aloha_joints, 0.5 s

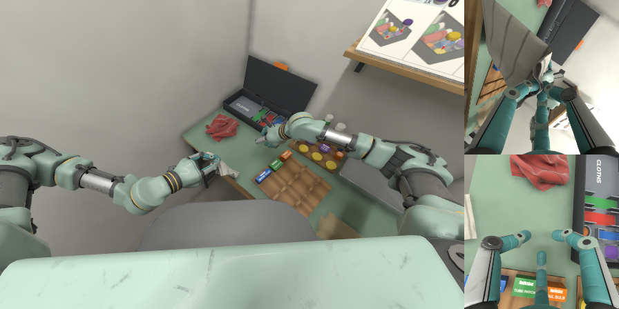R joints 54 46 -74 102 68 -60 141, 564 -171 905, 45 35 -82, 42 -89 -15, 40, tips 0 -28 146, 24 14 147, -24 14 147. L joints 73 46 -124 142 -15 -65 -5, 394 39 1016, 63 -70 -34, 76 46 46, 0, tips 0 5 148, 8 -7 149, -6 -3 148. Torso joints 468. Base. Head -3 56. Camera 97 -3 1492, 55 -3 -83, -5 -100 0
[1.276, 0.795, -2.172, 2.470, -0.260, -1.134, -0.085, 0.00, 0.000, 0.005, 0.148, 0.008, -0.007, 0.149, -0.006, -0.003, 0.148, 0.943, 0.803, -1.288, 1.776, 1.195, -1.043, 2.466, 0.28, 0.000, -0.028, 0.146, 0.024, 0.014, 0.147, -0.024, 0.014, 0.147, 0.468, 0.000, 0.000, 0.000, -0.053, 0.979]

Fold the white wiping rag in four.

[1.152, 0.850, -2.132, 2.440, -0.631, -1.121, 0.052, 0.33, 0.000, -0.026, 0.126, -0.029, 0.017, 0.114, 0.030, 0.017, 0.114, 0.942, 0.802, -1.288, 1.774, 1.193, -1.042, 2.465, 0.28, 0.000, -0.028, 0.146, 0.025, 0.014, 0.147, -0.024, 0.014, 0.147, 0.469, 0.000, 0.000, 0.000, -0.053, 0.979]
